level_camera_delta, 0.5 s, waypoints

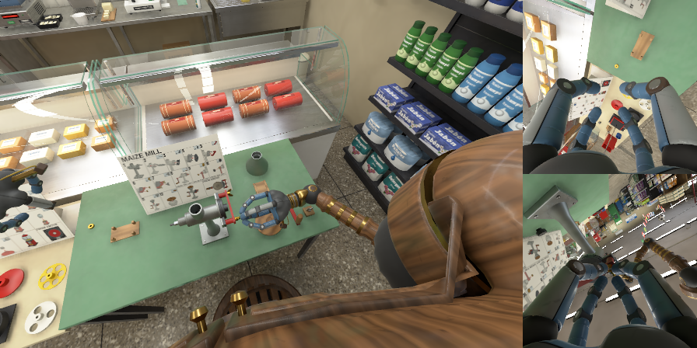R -60 712 295, -94 0 -34, 8 -97 -22, 18, tips 0 -19 179, 18 0 179, 0 19 178, -19 -1 179. L -665 517 255, -32 91 27, 94 34 -3, 56, tips 0 38 179, 38 0 179, 0 -38 179, -38 0 179. Base. Camera 901, 0 82 57, 100 0 0

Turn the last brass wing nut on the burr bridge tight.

R481500493569500524499t500501500i500500500m499499499r500500500 L500500500500500500501t500500500i500500500m500500500r500500500 B500500500
